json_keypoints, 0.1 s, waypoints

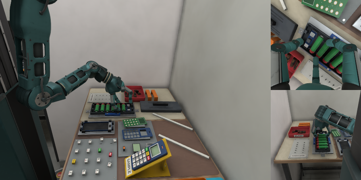R 346 133 37, 35 -2 -94, -94 5 -35, 67, tips 0 -46 152, 34 20 152, -34 20 152. Base. Camera 280 -575 496, 17 87 -46, 99 -16 5
{"arm": {"points": [304.2, 135.3, 149.5, 386.6, 131.1, 52.0, 304.9, 135.2, 21.8], "thumb": [0.0, -46.5, 152.2], "index": [34.4, 19.9, 151.8], "middle": [-34.3, 19.8, 151.6]}, "base": [0.0, 0.0, 0.000]}

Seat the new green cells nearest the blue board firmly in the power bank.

{"arm": {"points": [305.1, 134.9, 159.8, 377.4, 131.4, 58.3, 314.1, 134.9, 35.5], "thumb": [0.0, -47.2, 152.2], "index": [21.4, 12.9, 146.8], "middle": [-22.3, 12.8, 147.6]}}
